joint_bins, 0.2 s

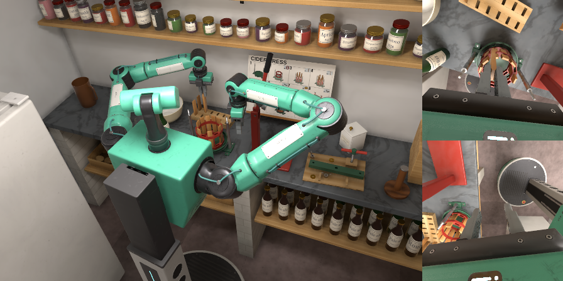R joints 132 43 -102 128 -55 86 -27, 380 -144 360, -1 0 -100, -95 -31 1, 42. L joints 100 38 -87 96 95 -98 74, 614 187 287, 5 4 -100, 26 -96 -2, 8. Torso joints 706. Base. Camera -611 -712 1341, 60 44 -67, 50 -86 -11

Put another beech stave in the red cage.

128 128 128 128 128 128 128 96 132 113 133 128 138 125 168 0 129 128 128 128
